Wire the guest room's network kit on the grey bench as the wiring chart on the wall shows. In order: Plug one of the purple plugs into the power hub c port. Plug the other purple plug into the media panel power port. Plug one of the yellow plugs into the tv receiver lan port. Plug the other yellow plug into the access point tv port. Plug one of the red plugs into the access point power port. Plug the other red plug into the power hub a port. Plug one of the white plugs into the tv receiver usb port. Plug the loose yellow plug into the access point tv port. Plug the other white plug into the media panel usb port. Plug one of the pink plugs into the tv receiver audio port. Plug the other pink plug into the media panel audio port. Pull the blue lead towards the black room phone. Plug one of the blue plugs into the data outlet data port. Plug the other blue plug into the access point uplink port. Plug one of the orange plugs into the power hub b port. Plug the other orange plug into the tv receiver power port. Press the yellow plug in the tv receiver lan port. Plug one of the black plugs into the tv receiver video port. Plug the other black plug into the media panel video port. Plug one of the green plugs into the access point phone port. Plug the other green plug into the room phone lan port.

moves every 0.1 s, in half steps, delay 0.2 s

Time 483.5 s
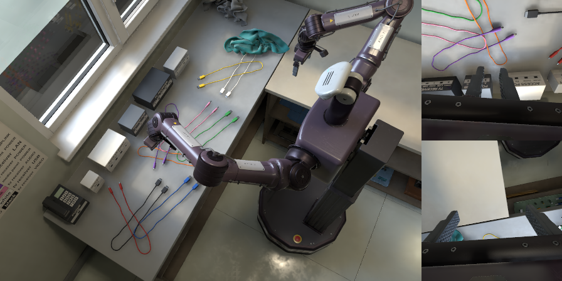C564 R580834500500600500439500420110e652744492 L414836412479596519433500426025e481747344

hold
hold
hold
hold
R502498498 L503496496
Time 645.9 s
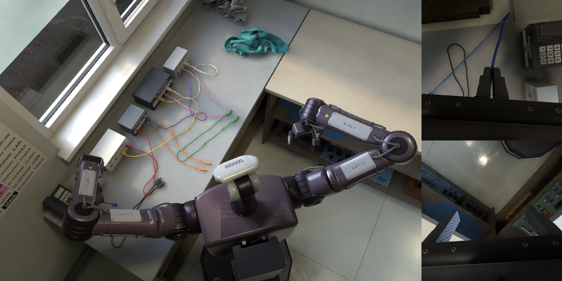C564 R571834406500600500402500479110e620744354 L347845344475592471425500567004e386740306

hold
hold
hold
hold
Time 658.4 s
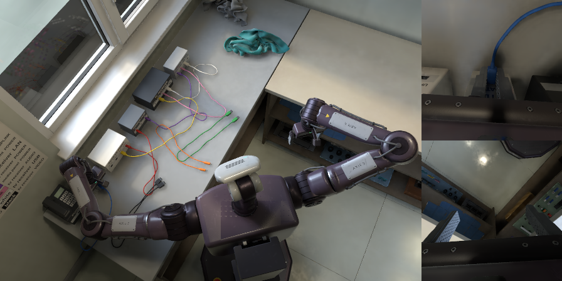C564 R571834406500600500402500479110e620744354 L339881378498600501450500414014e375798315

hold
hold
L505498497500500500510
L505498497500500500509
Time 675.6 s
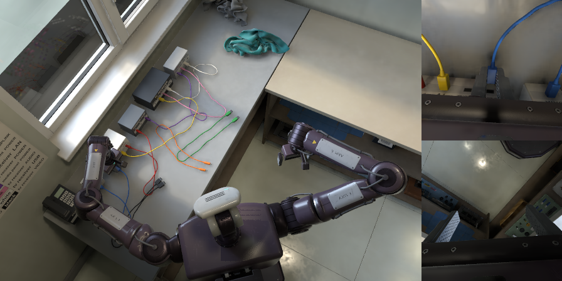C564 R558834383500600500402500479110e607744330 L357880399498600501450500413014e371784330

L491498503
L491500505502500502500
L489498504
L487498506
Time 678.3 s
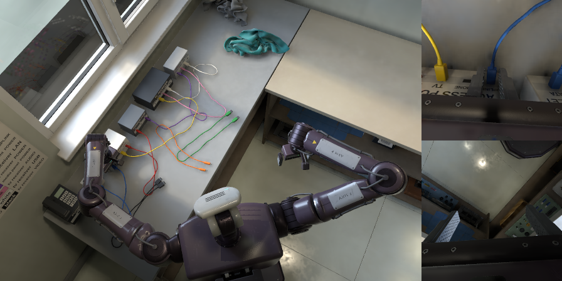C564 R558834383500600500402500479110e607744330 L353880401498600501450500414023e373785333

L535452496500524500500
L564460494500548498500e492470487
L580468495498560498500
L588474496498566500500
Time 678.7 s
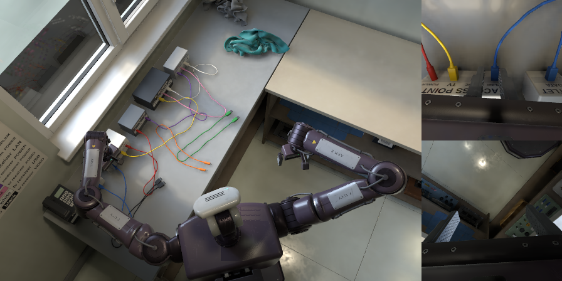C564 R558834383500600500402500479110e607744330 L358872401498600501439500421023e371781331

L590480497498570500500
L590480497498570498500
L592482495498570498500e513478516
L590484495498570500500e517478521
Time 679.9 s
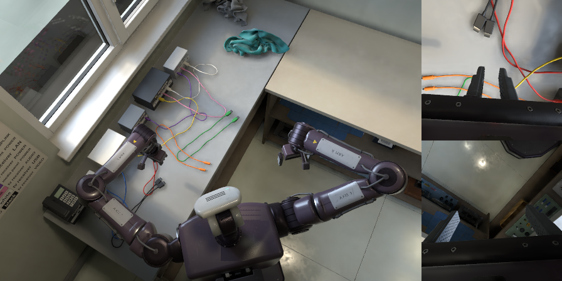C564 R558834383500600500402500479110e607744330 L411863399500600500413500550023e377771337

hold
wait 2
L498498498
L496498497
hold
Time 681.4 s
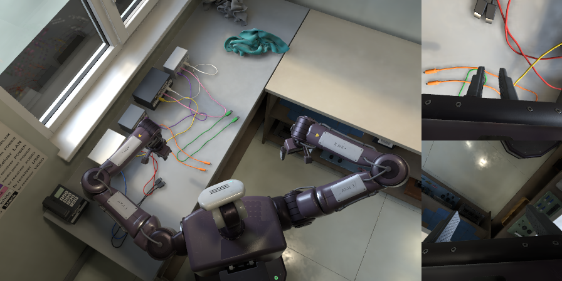C564 R563833391500600500402500479110e612744340 L417863407500600500415500553023e383770347

B542461500
B539464500
B533470500
B525477500
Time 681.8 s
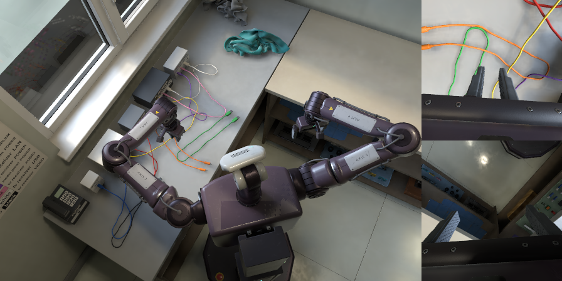C564 R577834415500600499402500479110e626744361 L431863431500600500415500553023e396770369

B515486500
B506495500
hold
hold
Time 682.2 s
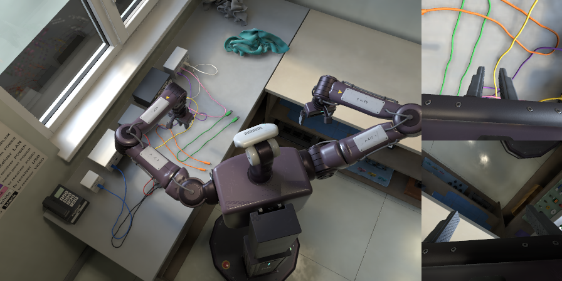C564 R585834428500600499402499479110e634744375 L439863444500600500415500553023e404770382

hold
hold
hold
hold
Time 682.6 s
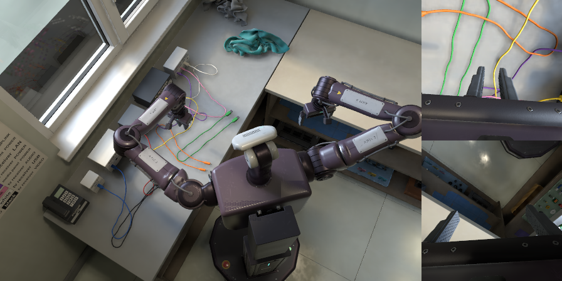C564 R584833427500600500402500479110e633744375 L438862443500600500415500553023e404770383

hold
hold
hold
L504500487500510500500e500490498
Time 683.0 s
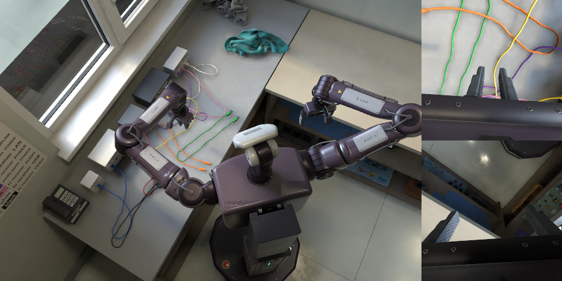C564 R585834428500600500402500479110e634744375 L439863444500600500415500553023e404770383

L511502473500522500500e499482494
L518504454500534500500e494484487
L522506439500546500500
L526508427500556500500
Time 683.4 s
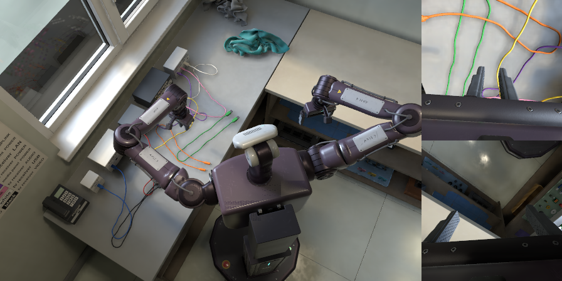C564 R585834428500600500402500479110e634744375 L440863442500600500418500558023e404768382

L529508422500564500500
L532510418500566500500
L532510418500566500500
L532510418500566500500
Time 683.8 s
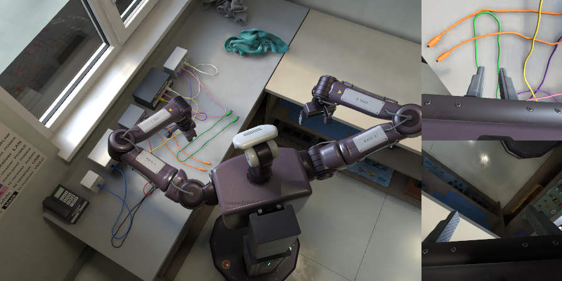C564 R585834428500600500402500479110e634744375 L446865426500600500452499587023e400767376

L530510420498564500500
L526508427498558500500
L525508435500550500500
L518506452500536500500
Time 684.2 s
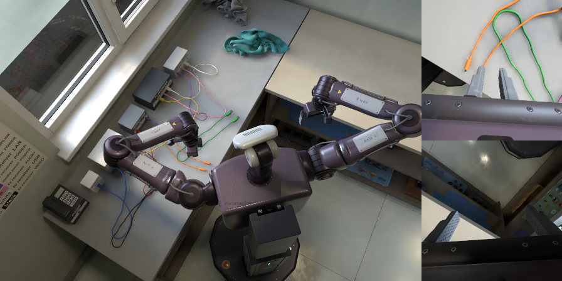C564 R585834428500600500402500479110e633744375 L453867409500600500500500600023e397768371

L511504469500524500500
L505502485500512500500
hold
hold
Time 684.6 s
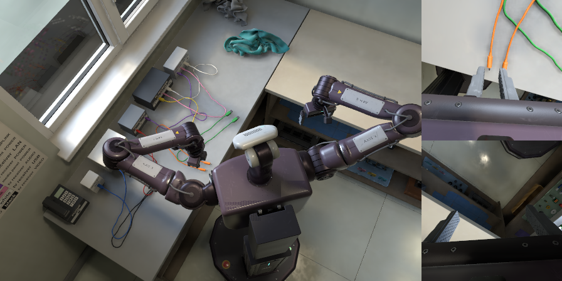C564 R585834428500600500402500479110e633744375 L456868398500600501528500596023e396769370

L502518498
L505538497500498500500e507514519
L507556497500496500500e510532526
L507566497500496500500e505550521
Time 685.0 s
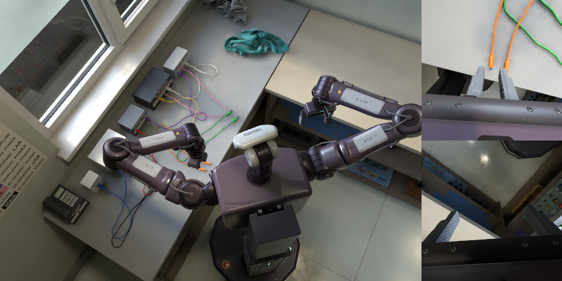C564 R585834428500600500402500479110e633744375 L457869397500600501531499595023e396770371

L505558497e504546515
L503544496
L501532496
L500520498
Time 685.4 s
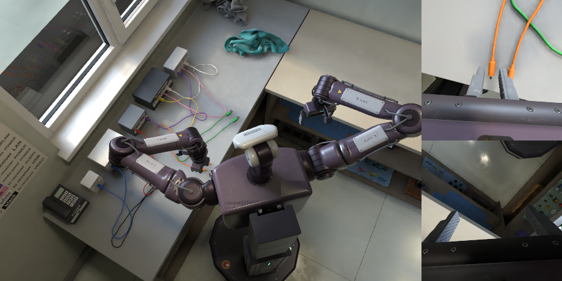C564 R585834428500600500402500479110e633744375 L458884397500600500529500596023e398778375

L500508500
L498502500
L498500498
L498500498500500500477
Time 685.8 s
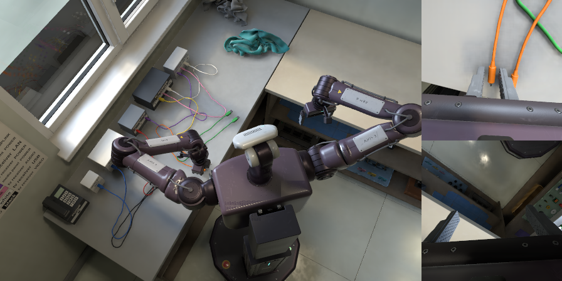C564 R585834428500600500402500479110e633744375 L459889397500600500529500596023e398781377

hold
hold
hold
L500498498
hold
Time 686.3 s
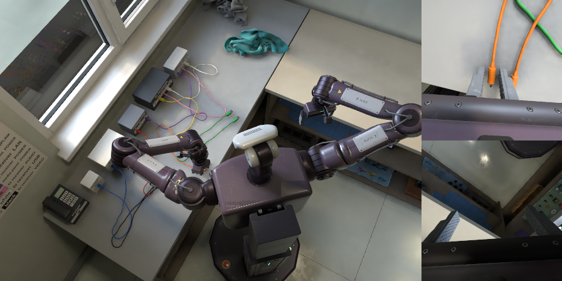C564 R585834428500600500402500479110e633744375 L458889397500600500529500596019e398782377

hold
hold
L500478498
L498454500500496500500
L486436510500482500500
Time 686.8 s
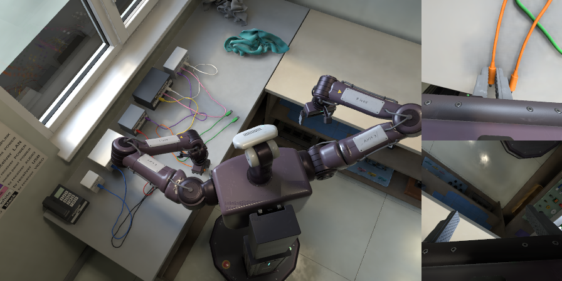C564 R585834428500600500402500479110e633744375 L458888397500600500529500596011e398781377

L472432520500466500500
L461448528500452500500e484476465
L456470533500442500500e487484471
L451480538500436500500e491492478
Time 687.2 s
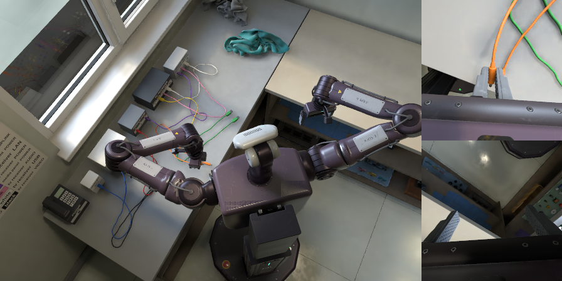C564 R585834428500600500402500479110e633744375 L455876400500600500516500599011e395776371

L448482542500432500500
L446484542500432500500
L447486540500432500500
L447488540500430500500
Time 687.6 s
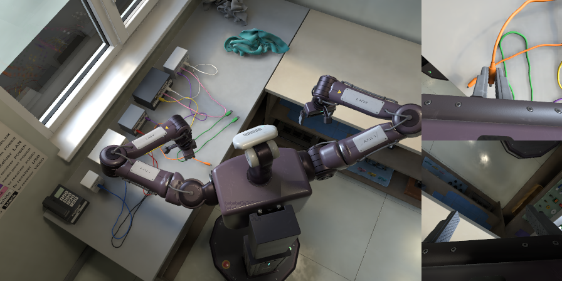C564 R585834428500600500402500479110e633744375 L445871409500600500468500595011e393774365

L446492542500430500500e502496502
L448494542502432500500
L448496542502432500500
L448498542500432500500
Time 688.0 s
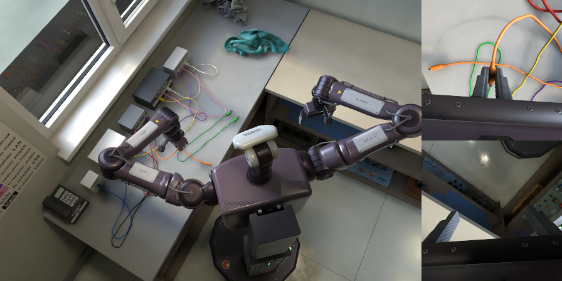C564 R585834428500600500402500479110e633744375 L432868420500600500419500559011e392774363

L448500542500432500500
L448500542502432502500
L447502540502432502500e510504524
L447504540502430500500e512502526
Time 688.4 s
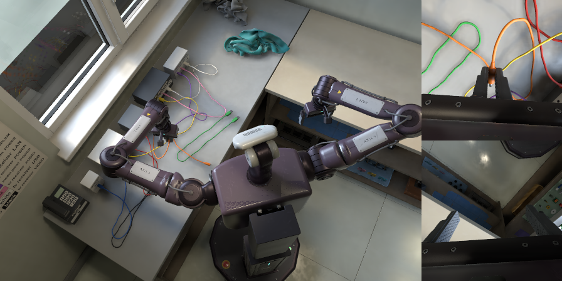C564 R585834428500600500402500479110e633744375 L422868428500600500401500517011e392775365

L449506540502430500500
L448506542502432500500
L448506544502432500500
L446510542502432500500
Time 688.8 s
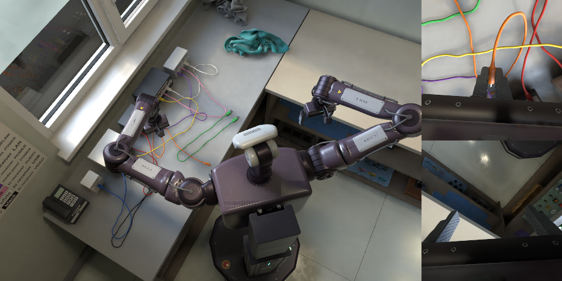C564 R585834428500600500402500479110e634744375 L410869438500600500407500464011e394776370

L447514540502436502500
L447526536502452502500
L452536533502468500500
L464536522502484500500
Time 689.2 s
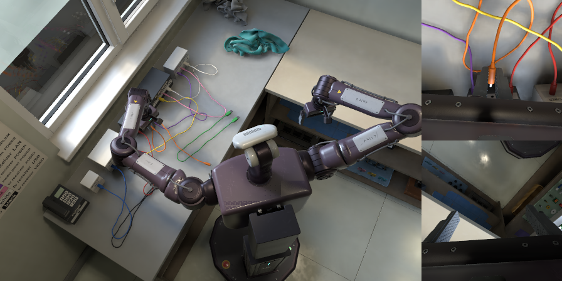C564 R585834428500600500402500479110e634744375 L398872448499600501437500422011e399780377

L476528512
L487516504
hold
hold
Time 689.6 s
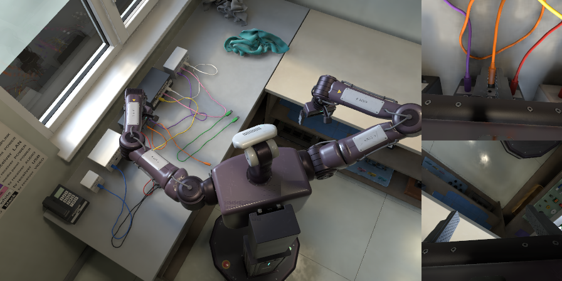C564 R584834428500600500402500479110e634744375 L389880454499600501450500413011e404785384

hold
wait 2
L502498498
hold
L503498496
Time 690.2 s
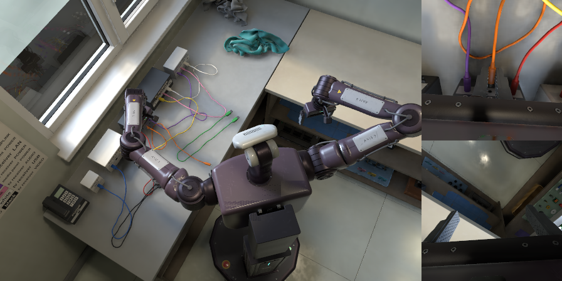C564 R585834428500600500402500479110e634744375 L389880454499600501450500414011e404786385

hold
hold
L500498498
L496498499
L494498501
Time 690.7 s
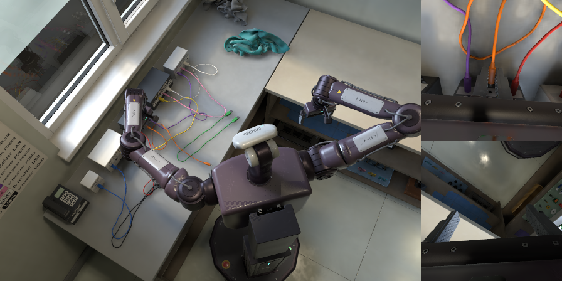C564 R585834428500600500402500479110e634744375 L389880454499600501450500414011e404786385

L491498503
L491498503
L491498503500500502500
L489498502
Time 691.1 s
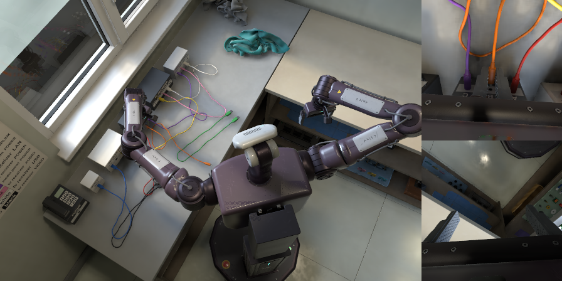C564 R585834428500600500402500479110e634744375 L388880455499600501450500414011e405786386

L491498503502500502500
L489498506
L487498506504500503500
L485498508503500505500
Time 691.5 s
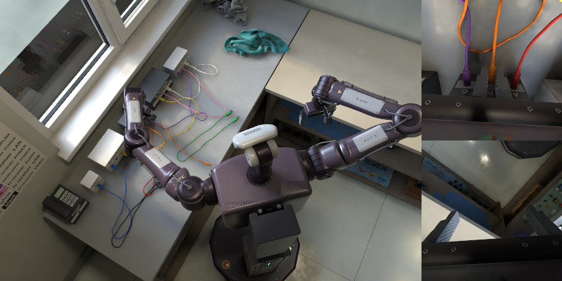C564 R585834428500600500402500479110e634744375 L386881456498600501450500414011e407787388

L480498509
L480498511
L489498504
L496498501504500503500
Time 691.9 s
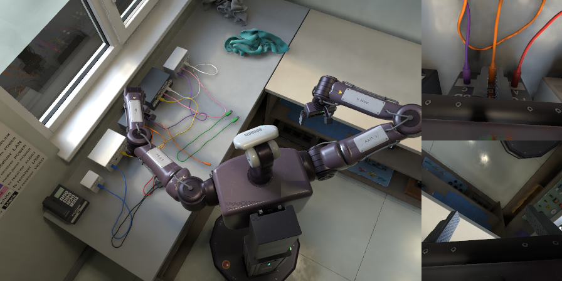C564 R585834428500600500402500479110e634744375 L385881457497600501449499414011e409788389

L500496498502500500500
L505496497
L505496495
hold
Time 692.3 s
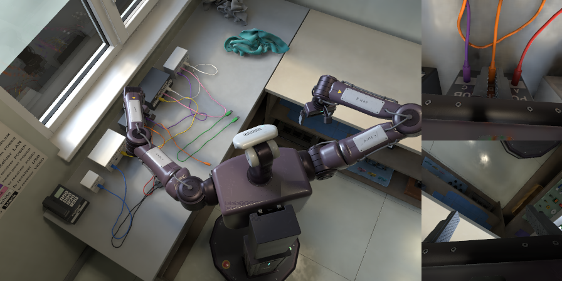C564 R585834428500600500402500479110e633744375 L385881457497600501450500414011e408787389

L505496495500500498500
hold
hold
L503496496500500500500
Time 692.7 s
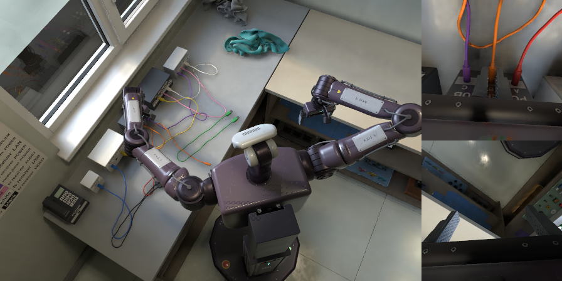C564 R584834428500600500402500479110e634744375 L385881457497600502450500414011e407787388

hold
hold
hold
L503496496500500500510
hold
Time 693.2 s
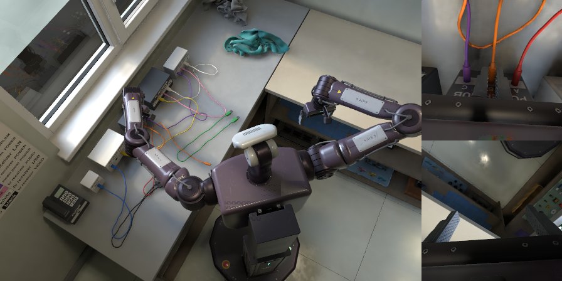C564 R584834428500600500402500479110e634744375 L385881457498600502450500414011e408787388

hold
hold
hold
hold
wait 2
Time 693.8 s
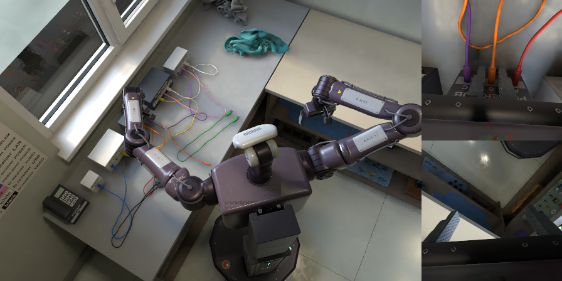C564 R585834428500600500402500479110e634744375 L385880457498600502450500414021e408787388

L505476495
L512456492500504500500
L530454481500526500500
L548464467498550500500
L557472461498562498500
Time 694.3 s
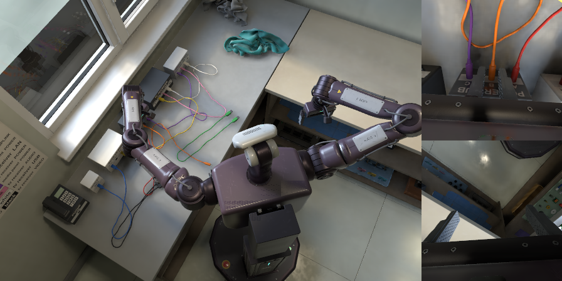C564 R584834428500600500402500479110e634744375 L386877457498600502449500414021e406784386

L562478458498568498503
L564482456498572500500e481480468
L564484456498572500500e488472476
L564486456498570500500e493474483
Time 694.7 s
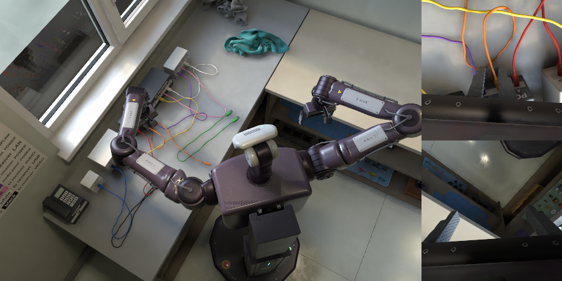C564 R585834428500600500402500479110e634744375 L398869448499600502416500445021e398779376

L564488456498570500500
L564490458498570498500
L564492458498570498500
L564496458498572500500
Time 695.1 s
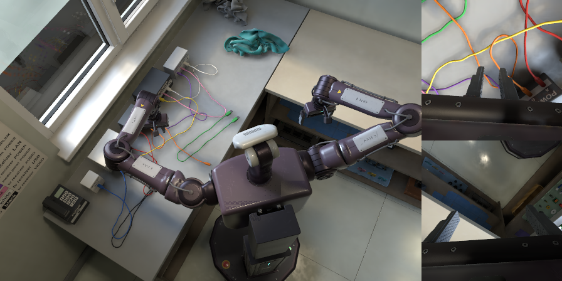C564 R585834428500600500402500479110e634744375 L412866439499600501400499498024e395774370

L562498458500572500500e501488496
L562500458500570500500
L564500456500570500500
L564502458500570500500
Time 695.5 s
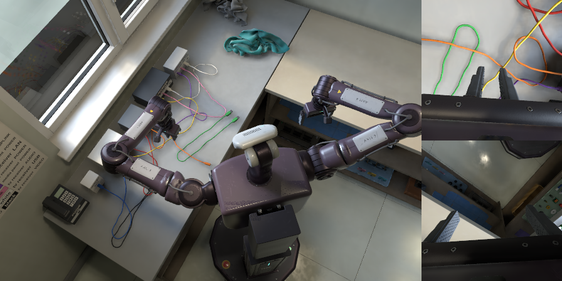C564 R585834428500600500402500479110e633744375 L424865431500600500411500545024e394772367

L564504458498570500500
L564504458498570500500e511492520
L564504458500572500500e512492522
L562506458500572500500e514494525
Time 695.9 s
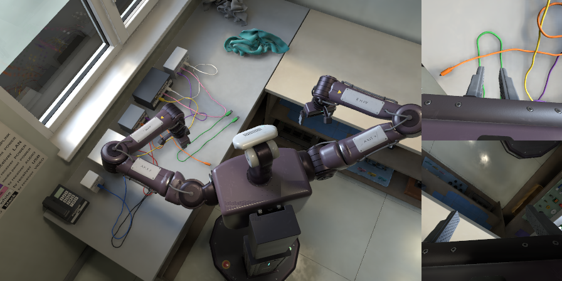C564 R585834428500600500402500479110e633744375 L440866420500600500453500588024e394771368

L562508458500570500500e517494529
L558506459500564500500e517494529
L550506466500556498500e521496530
L539504474500542498500e514498523
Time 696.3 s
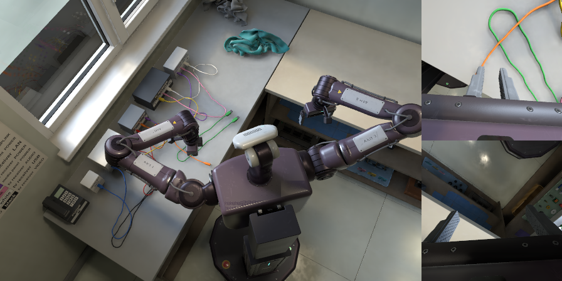C564 R585834428500600500402500479110e633744375 L452867412499600500500500600024e398769374

L523502482500528500500
L510500491
L503500496
hold
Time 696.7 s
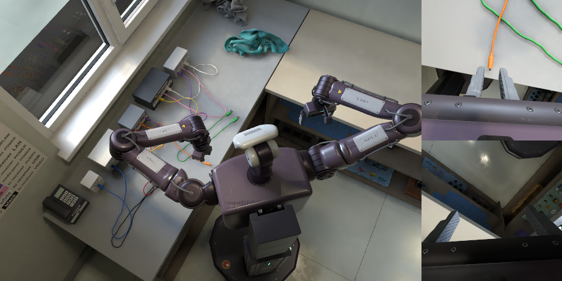C564 R585834428500600500402500479110e633743375 L462869405500600501539500592024e401769379

L498500498500500500500
L498502498
L503518496
L505536497500498500500
L507554497498496498500
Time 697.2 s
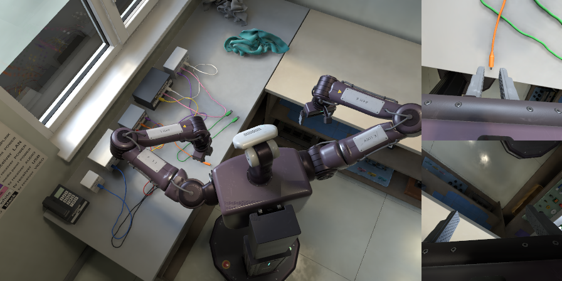C564 R585834428500600500402500479110e633744375 L463869405500600500541500591024e401769379

L505566495
L503558494500498500500
L501542496
L500530498
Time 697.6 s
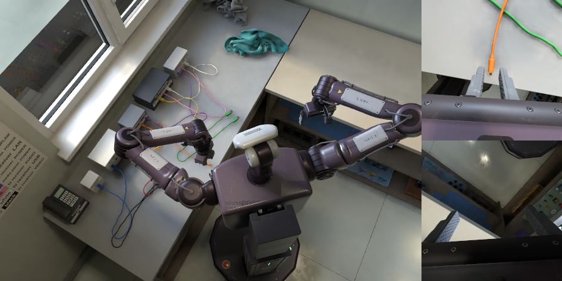C564 R585834428500600500402500479110e633744375 L464881404500600499539501592024e403776383

L500522500
L498510498e503502505
Le502498502
hold
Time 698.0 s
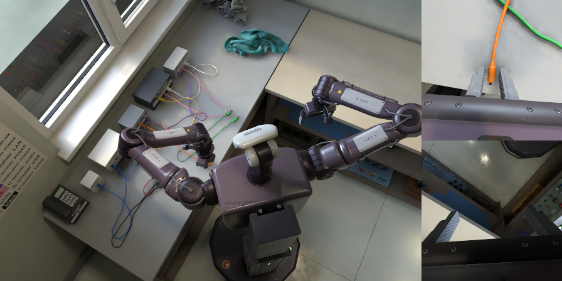C564 R585834428500600500402500479110e634744375 L464888404500600499538501592024e404780385

L500500498500500500476
hold
hold
hold
